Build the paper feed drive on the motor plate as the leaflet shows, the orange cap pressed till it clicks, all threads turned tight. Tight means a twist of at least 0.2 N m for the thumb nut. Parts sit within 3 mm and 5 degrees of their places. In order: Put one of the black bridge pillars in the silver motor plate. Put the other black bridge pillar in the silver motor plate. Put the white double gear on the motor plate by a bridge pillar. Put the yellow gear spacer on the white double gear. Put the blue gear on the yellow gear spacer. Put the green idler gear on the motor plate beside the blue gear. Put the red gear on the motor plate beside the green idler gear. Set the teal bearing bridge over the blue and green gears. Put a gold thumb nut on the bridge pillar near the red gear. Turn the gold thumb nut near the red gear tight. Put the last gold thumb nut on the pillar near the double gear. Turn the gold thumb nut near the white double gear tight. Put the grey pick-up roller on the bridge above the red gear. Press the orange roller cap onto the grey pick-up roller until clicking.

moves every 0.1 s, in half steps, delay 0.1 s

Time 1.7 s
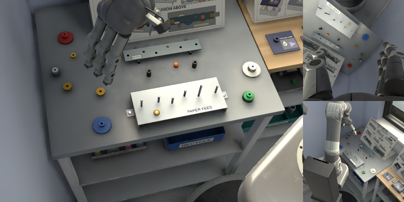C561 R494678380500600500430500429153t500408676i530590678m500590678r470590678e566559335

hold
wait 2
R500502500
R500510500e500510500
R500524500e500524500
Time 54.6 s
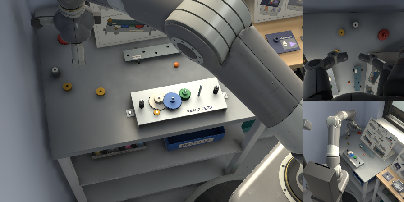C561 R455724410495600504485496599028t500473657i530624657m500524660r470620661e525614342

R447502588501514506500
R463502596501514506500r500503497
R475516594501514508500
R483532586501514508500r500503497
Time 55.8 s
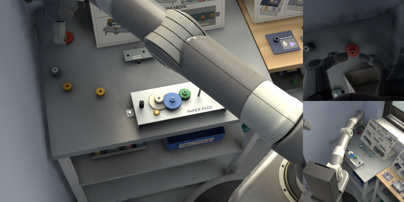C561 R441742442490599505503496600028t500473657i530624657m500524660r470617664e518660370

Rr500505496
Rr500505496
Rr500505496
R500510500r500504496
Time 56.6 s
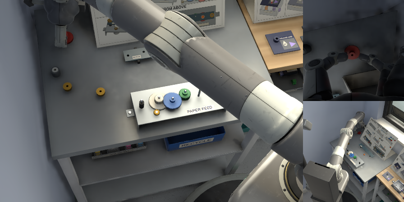C561 R441747442489599505503496600028t500473657i530624657m500524660r470621660e518661370

R498512501
R498504501m500495500
Rt500503500m500495500
Rt500503500m500495500
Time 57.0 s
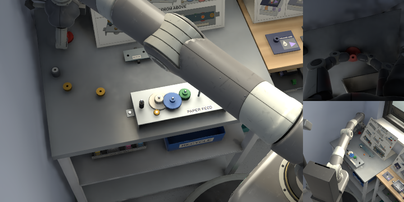C561 R441749442489599505503496600018t500478658i530624657m500519660r470621661e518664371

Rt500503500m500495500
Rt500499500m500499500
R501486497t500501499i500497503m500497498r500502498
R501468493i500493506m500496497r500498502
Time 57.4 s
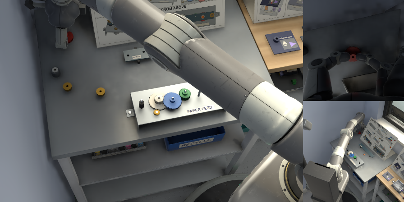C561 R441749442489599505503496600015t500478658i530624657m500516661r470621661e518663370

R504458479t500504498i500493506m500494497r500495504
R511466460i500492506m500495498r500494504
R514470446i500492506r500494504
R517480427t500503499i500492506r500494504
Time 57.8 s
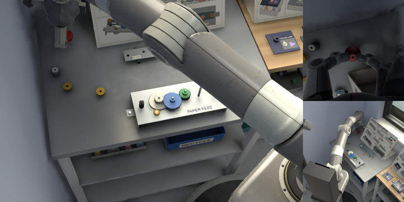C561 R443742436489599505503496600013t500479657i530616664m500515660r470614666e517651365

R522492410i500492505r500492505
R525498400i500492505r500492505e498420425
R526498398e501430428
R529498400i500493504r500495503
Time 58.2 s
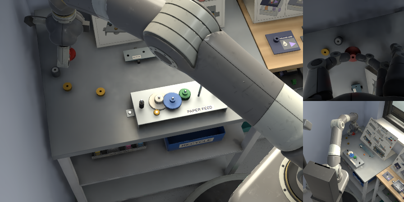C561 R447740416488599505503495600013t500479657i530606670m500515660r470606671e517631351

R537498404
R554494418
R573490436
R588484458r500498501
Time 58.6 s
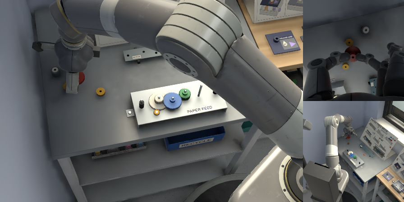C561 R457739397489599505503495600013t500479657i530601673m500515660r470602673e522615337

R597482478
R600482490
R602482495498500496500
R603480497
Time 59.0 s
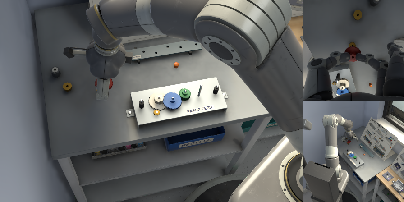C561 R478735391489599505503495600013t500479657i530601674m500515660r470601674e534602333

R602480495
R602480495
R602482495
R602482495
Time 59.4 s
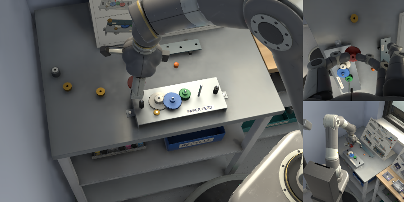C561 R501731390489599505503495600013t500479657i530601674m500515660r470601674e548592332

R602482495
R601480496
R601480496
R598482495
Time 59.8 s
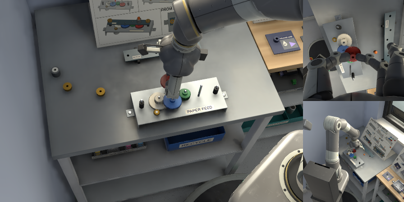C561 R523727389489599505503495600013t500479657i530601674m500515660r470601674e563585330

R592486495
R570494496
R545504498
R522508499
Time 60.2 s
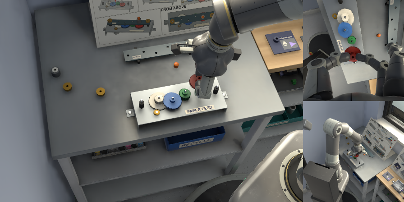C561 R541724387489599505503495600013t500479657i530601674m500515660r470601674e577581326

R507504501
hold
hold
R500506500
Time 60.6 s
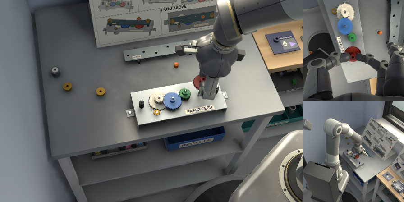C561 R543725387490599505503495600013t500479657i530601674m500515660r470601674e577581326

R500512500498500501500
R499514498
R498512501
R500506500
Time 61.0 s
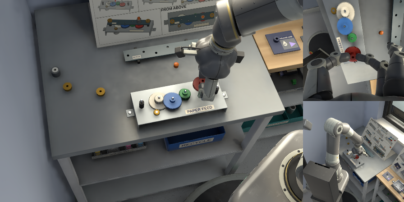C561 R543728387490599504503496600013t500479657i530601674m500515660r470601674e575581328

hold
hold
R500518500
R500536500
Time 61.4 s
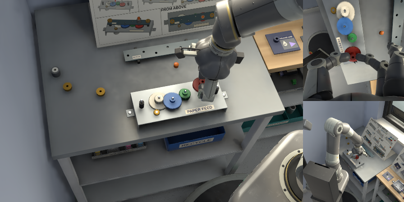C561 R543728387489599504503496600013t500479657i530601674m500515660r470601674e574582328

R500548500
R500550500
R500544500
R500532500t500502499m500497499
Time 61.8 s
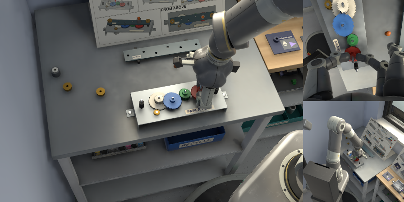C561 R543739387490599504503497600013t500479657i530601674m500515660r470601674e567585335

R500514500t500501500m500499500
Rt500499500m500501500
Rt500498500m500502500
Rt500496500m500503500
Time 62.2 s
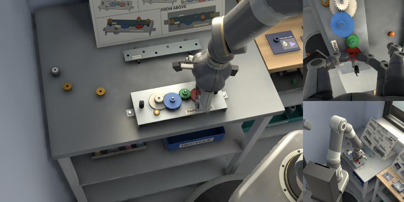C561 R543742387489599504503496600015t500479658i530601674m500516660r470601674e565587339

Rt500495500m500504500
hold
Rt500499500i500512493m500504500r500512493
R500496500i500516490r500516490
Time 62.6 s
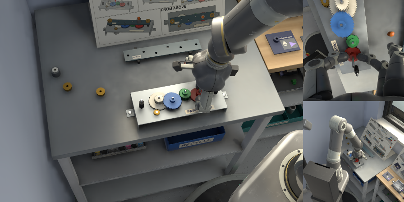C561 R543742387489599504503496600023t500474658i530601673m500520660r470601674e565587339

R500480500t500501500i500516489r500516489
R499460503i500513490r500512491
R492440506501496497500i500509493r500509493
R484430513500488496500i500506495r500506495
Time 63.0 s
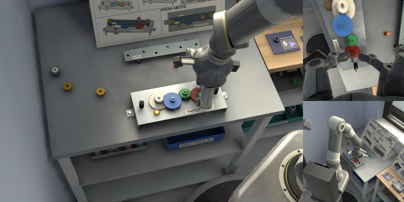C561 R542736388489599504503496600024t500475658i530620661m500522660r470620661e568585335

R469446529500476489500r500503497
R455466543502468484500
R459478537503472486500i500504497r500502498
R475482522501482491500r500504497
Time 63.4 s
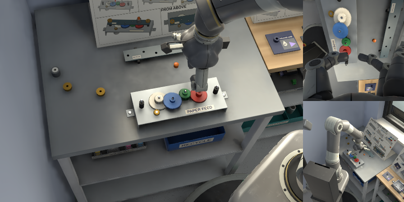C561 R535725395497600504484495599024t500475658i530621660m500522660r470622660e568583330

R491488508501492497500i500503497
R497496503r500502498
R500500500500498500500
R500500500
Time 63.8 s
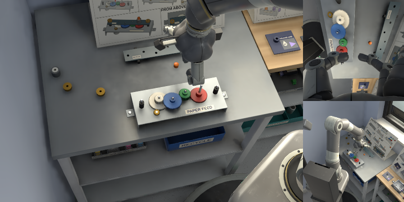C561 R533723396499600505478495597024t500475658i530625657m500522660r470625657e566584331

hold
hold
Rt500493508i500495504m500508507r500495504
Rt500473519i500485512m500529518r500485512
Rt500448520i500474517m500546518r500474517
